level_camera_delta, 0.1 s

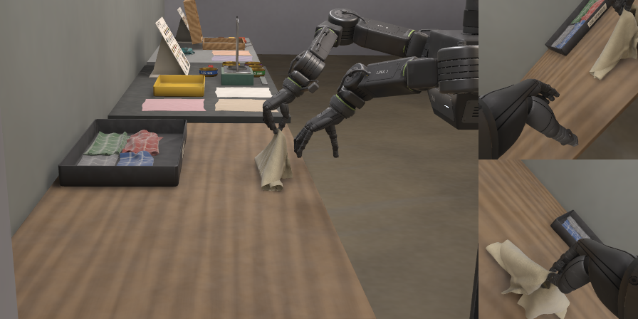R 105 436 1847, 0 100 0, -98 0 -18, 0, tips 16 27 103, 18 38 104, 4 32 102, -10 38 100, -23 40 92. L 196 427 1575, 1 100 0, 99 -1 -11, 75, tips 13 4 105, 18 -83 106, 3 -83 105, -11 -83 102, -23 -83 89. Base. Camera 570, 0 27 96, 100 -1 0

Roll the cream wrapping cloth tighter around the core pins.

R501505500500501501500t500521491i497485492m500498498r500500500l500500500 L500500500500500500499t500500500i500500500m500500500r500500500l500499500 B500500500
